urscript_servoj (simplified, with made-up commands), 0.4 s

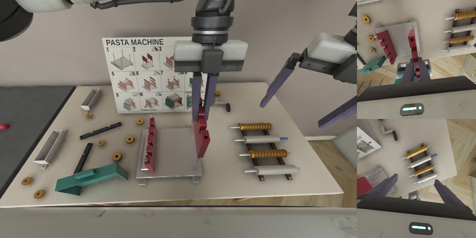R joints 127 67 -105 119 112 -100 82, 360 -300 238, 0 0 -100, -50 -87 0, 128. L joints 112 2 -94 81 -53 93 -100, 354 -57 232, -26 -1 -97, 3 -100 0, 15. Torso joints 383. Base. Head 0 53. Camera 144 0 494, 60 0 -80, 0 -100 0
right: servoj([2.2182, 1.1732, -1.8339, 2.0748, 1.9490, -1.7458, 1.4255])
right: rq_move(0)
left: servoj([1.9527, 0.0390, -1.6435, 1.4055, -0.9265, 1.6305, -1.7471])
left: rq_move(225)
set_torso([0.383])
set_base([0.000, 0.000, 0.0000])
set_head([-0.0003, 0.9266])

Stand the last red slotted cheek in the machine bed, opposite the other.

right: servoj([2.2185, 1.1737, -1.8339, 2.0757, 1.9490, -1.7458, 1.4260])
left: servoj([1.9348, 0.0410, -1.6535, 1.4193, -0.9423, 1.6119, -1.7435])
left: rq_move(255)
set_base([0.000, 0.000, 0.0004])
set_head([-0.0019, 0.9260])
